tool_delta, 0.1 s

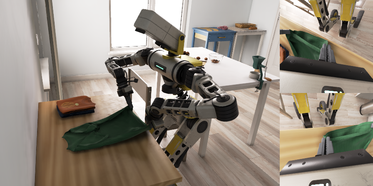R -34 648 1262, 36 90 -25, 45 -41 -79, 3. L 81 648 1052, -9 83 56, 42 54 -73, 3. Base. Camera 710, 1 41 91, 100 -3 0

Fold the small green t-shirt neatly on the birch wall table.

R504484497489504498499 L503510498504504502499
